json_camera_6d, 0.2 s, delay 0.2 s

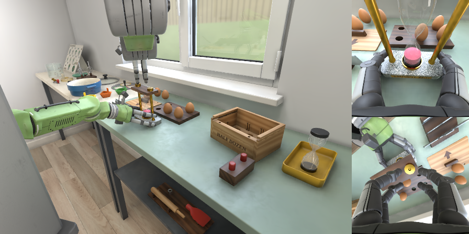R -154 -170 848, 4 90 42, -24 -40 88, 33, tips 18 -25 146, 18 25 147, -18 24 147, -18 -24 147. L -145 -7 872, 68 9 73, 68 28 -67, 102, tips 18 63 149, 18 -55 151, -18 -72 146, -18 79 143. Base. Camera 390, -4 -90 -43
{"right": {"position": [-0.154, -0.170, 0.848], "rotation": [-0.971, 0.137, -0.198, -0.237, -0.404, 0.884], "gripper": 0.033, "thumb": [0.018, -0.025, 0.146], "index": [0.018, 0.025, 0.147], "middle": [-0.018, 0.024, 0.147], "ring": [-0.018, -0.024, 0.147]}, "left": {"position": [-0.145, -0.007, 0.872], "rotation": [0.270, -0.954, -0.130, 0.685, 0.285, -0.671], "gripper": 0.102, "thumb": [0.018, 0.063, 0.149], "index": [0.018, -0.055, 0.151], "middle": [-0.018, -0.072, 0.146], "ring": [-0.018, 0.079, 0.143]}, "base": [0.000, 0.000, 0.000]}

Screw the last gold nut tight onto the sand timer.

{"right": {"position": [-0.164, -0.175, 0.860], "rotation": [-0.375, 0.414, -0.829, -0.926, -0.125, 0.356], "gripper": 0.033, "thumb": [0.018, -0.025, 0.147], "index": [0.018, 0.025, 0.147], "middle": [-0.018, 0.025, 0.147], "ring": [-0.018, -0.025, 0.147]}, "left": {"position": [-0.145, -0.007, 0.872], "rotation": [0.269, -0.954, -0.131, 0.685, 0.285, -0.671], "gripper": 0.087, "thumb": [0.018, 0.058, 0.150], "index": [0.018, -0.038, 0.152], "middle": [-0.018, -0.048, 0.152], "ring": [-0.018, 0.047, 0.152]}, "base": [0.000, 0.000, 0.000]}
